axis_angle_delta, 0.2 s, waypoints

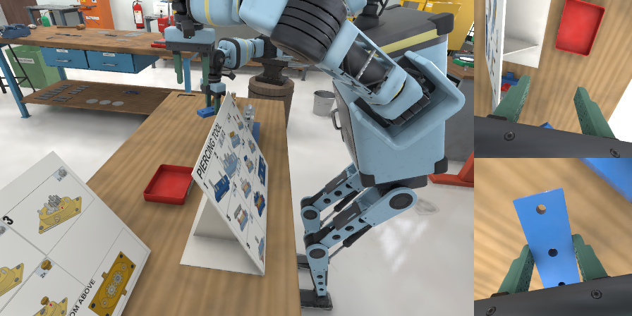R 577 -125 928, 1 0 -100, -74 67 -1, 48. L 560 220 1161, -1 0 -100, 100 1 -1, 57. Base. Camera 372 885 1380, 7 -83 -56, -99 -12 5

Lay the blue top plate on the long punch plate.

right position: -4.0 3.0 2.7; rotation: 0.00 0.03 1.00 18.5; gripper: 3.8
left position: 0.0 0.0 0.0
base: 0.0 0.0 0.0
